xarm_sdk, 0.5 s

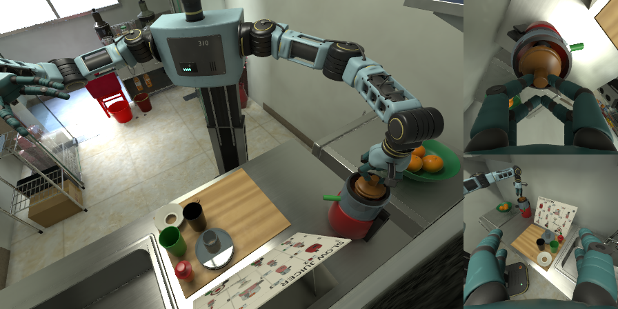R 527 -272 556, 17 88 -45, 97 -23 -10, 112, tips 19 -66 131, 19 66 131, -19 66 131, -19 -66 131. L 458 570 276, -21 5 -98, -23 -97 0, 16, tips 19 16 130, 19 -17 131, -19 -6 127, -19 6 127. Base. Camera 894 287 825, -65 -19 -73, -15 98 -12
right.set_servo_cartesian([526.5, -272.2, 556.0, -167.5, -62.6, 65.3])
right.set_gripper_position(850)
right.move_thumb(18.6, -65.8, 131.2)
right.move_index(18.6, 65.7, 131.2)
right.move_middle(-18.6, 65.7, 131.2)
right.move_ring(-18.6, -65.7, 131.2)
left.set_servo_cartesian([457.9, 570.0, 275.9, 179.8, 12.2, -13.5])
left.set_gripper_position(124)
left.move_thumb(18.5, 15.8, 130.4)
left.move_index(18.6, -16.7, 131.1)
left.move_middle(-18.6, -6.3, 127.1)
left.move_ring(-18.6, 6.3, 127.2)
base.move(0.0, 0.0, 0.0)

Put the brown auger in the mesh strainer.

right.set_servo_cartesian([526.3, -272.2, 556.1, -167.6, -62.6, 65.4])
left.set_servo_cartesian([454.1, 568.4, 268.9, 180.4, 12.1, -13.4])
left.set_gripper_position(12)
left.move_thumb(18.5, 6.3, 127.0)
left.move_index(18.6, 1.3, 123.1)
left.move_middle(-18.6, -1.4, 125.0)
left.move_ring(-18.6, 2.2, 125.5)
base.move(0.0, 0.1, 0.0)
